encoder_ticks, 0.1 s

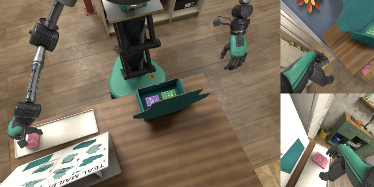R joints 23 46 -1 76 7 -91 88, 467 -613 882, 11 -2 -99, -14 -99 0, 64, tips 15 7 124, 21 86 125, 4 86 125, -13 87 122, -27 89 109. L joints -17 122 -15 126 21 -16 95, 424 330 931, 7 -2 -100, -98 17 -8, 46, tips 15 -16 124, 21 -77 126, 4 -78 125, -12 -78 121, -27 -80 109. Torso joints 304. Base. Camera 700 -198 1598, -35 12 -93, 32 95 1
2312,2573,2034,2914,2127,1015,3045,64,15,7,124,21,86,125,4,86,125,-13,87,122,-27,89,109,1859,3436,1875,3485,2283,1861,3128,46,15,-16,124,21,-77,126,4,-78,125,-12,-78,121,-27,-80,109,304,0,0,2048

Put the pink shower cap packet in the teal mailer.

2382,2550,2015,2786,2092,1045,3081,65,15,7,124,21,86,125,4,86,125,-13,87,122,-27,89,110,1859,3437,1875,3485,2283,1862,3128,46,15,-16,124,21,-77,126,4,-78,125,-12,-78,121,-27,-80,109,304,0,0,2048
